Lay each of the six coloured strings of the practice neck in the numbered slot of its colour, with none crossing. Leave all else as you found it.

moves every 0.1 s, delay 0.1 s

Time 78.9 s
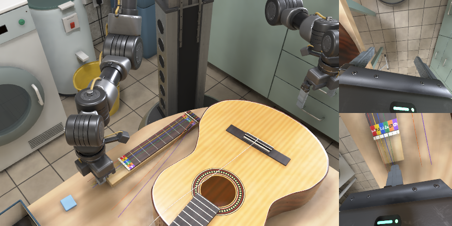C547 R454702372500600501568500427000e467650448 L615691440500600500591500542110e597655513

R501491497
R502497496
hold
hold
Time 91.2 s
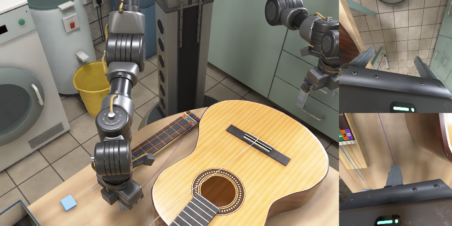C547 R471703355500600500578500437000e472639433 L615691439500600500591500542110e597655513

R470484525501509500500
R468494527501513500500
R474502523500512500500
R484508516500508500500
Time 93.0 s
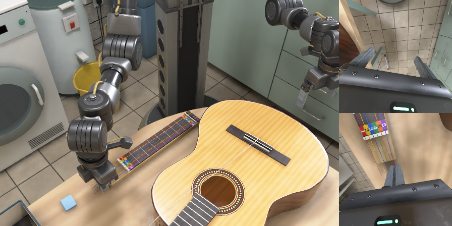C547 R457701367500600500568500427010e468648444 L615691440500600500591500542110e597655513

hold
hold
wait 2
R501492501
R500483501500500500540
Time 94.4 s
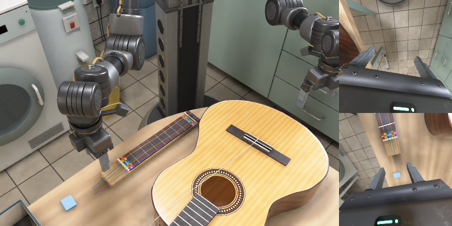C547 R456678373500600500568500427060e469648445 L615691440500600500591500542110e597655513

R500500500500500500500
hold
hold
hold
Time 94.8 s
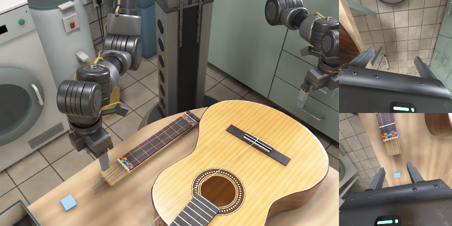C547 R456677373500600500568500427060e467648446 L615691440500600500591500542110e597655513

hold
hold
hold
hold
hold
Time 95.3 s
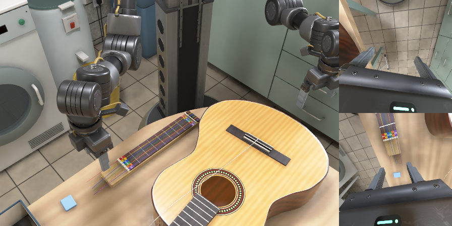C547 R456678373500600500568500427060e467648446 L615691440500600500591500542110e597655513

hold
hold
hold
hold
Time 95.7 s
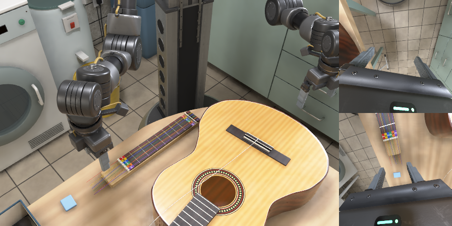C547 R456677373500600500568500427060e467648446 L615691440500600500591500542110e597655513

hold
hold
hold
hold
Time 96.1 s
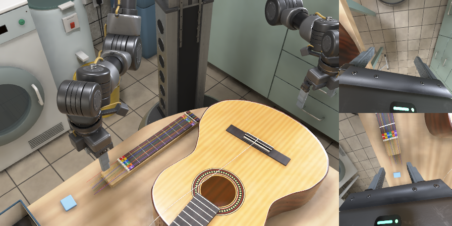C547 R456677373500600500568500427060e467648446 L615691440500600500591500542110e597655513

done
